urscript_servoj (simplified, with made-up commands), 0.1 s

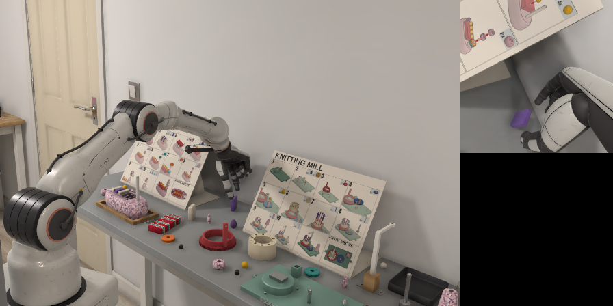R joints 6 57 53 -16 36 -23, 911 -110 901, 2 -25 -97, 99 12 -1, 43, tips 21 22 177, 21 111 178, 9 62 105, -14 57 94, -30 56 84. Torso joints 520. Base. Camera -669 -732 1552, 89 36 -29, 39 -92 3
servoj([0.1133, 1.0016, 0.9263, -0.2766, 0.6209, -0.3993])
rq_move(175)
set_thumb([0.021, 0.022, 0.177])
set_index([0.021, 0.111, 0.178])
set_middle([0.009, 0.062, 0.105])
set_ring([-0.014, 0.057, 0.094])
set_little([-0.030, 0.056, 0.084])
set_torso([0.520])
set_base([0.000, 0.000, 0.0000])

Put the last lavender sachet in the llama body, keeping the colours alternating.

servoj([0.1124, 1.0043, 0.9214, -0.2779, 0.6237, -0.3989])
set_middle([0.009, 0.062, 0.104])
set_ring([-0.014, 0.057, 0.093])
set_little([-0.030, 0.056, 0.083])
